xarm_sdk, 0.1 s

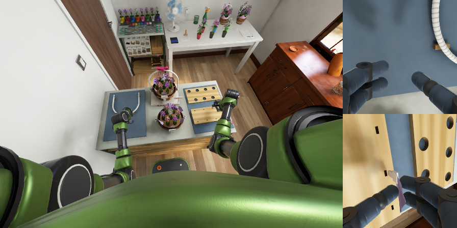R 546 -449 129, 54 -1 -84, 84 -1 54, 2, tips 0 -10 145, 12 8 146, -12 9 147. L 526 266 107, 15 2 -99, 98 -15 15, 28, tips 0 23 146, 12 -22 147, -12 -22 147. Base. Camera 96 -9 963, 45 -6 -89, -13 -99 0
right.set_servo_cartesian([545.7, -449.0, 129.3, 147.3, 0.0, 89.2])
right.set_gripper_position(11)
right.move_thumb(0.0, -10.1, 144.9)
right.move_index(11.5, 8.1, 146.2)
right.move_middle(-11.5, 9.1, 146.7)
left.set_servo_cartesian([525.5, 265.7, 107.2, 171.6, -2.4, 81.9])
left.set_gripper_position(189)
left.move_thumb(0.0, 23.2, 145.9)
left.move_index(11.5, -22.0, 146.9)
left.move_middle(-11.5, -21.8, 146.5)
base.move(0.0, 0.0, 0.0)

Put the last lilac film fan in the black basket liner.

right.set_servo_cartesian([556.7, -416.7, 153.2, 147.5, -1.3, 79.5])
right.set_gripper_position(1)
right.move_thumb(0.0, -2.9, 141.4)
right.move_index(11.5, 2.2, 143.8)
right.move_middle(-11.5, 2.4, 144.1)
left.set_servo_cartesian([525.7, 266.0, 107.1, 171.6, -2.4, 81.9])
left.set_gripper_position(188)
left.move_thumb(0.0, 23.4, 146.0)
left.move_index(11.5, -22.1, 146.8)
left.move_middle(-11.5, -22.1, 146.5)
base.move(0.0, 0.1, 0.0)
